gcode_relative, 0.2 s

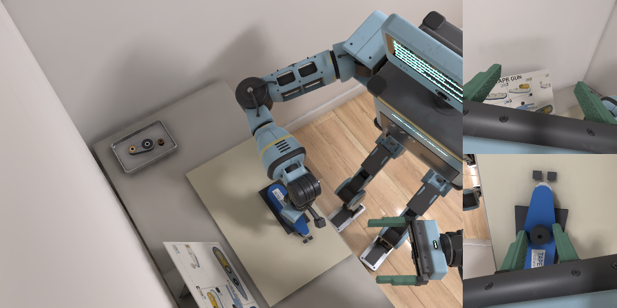R 435 -126 53, -1 -1 -100, 100 10 -1, 38. L 515 118 480, 72 -69 -7, -69 -71 -11, 110. Base. Camera 911 126 1444, -31 -34 -89, -73 69 -2

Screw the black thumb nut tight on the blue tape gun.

T1 G91 G1 X0.2 Y0.3 Z0.5 A0.4 B0.0 C24.1 S37.8
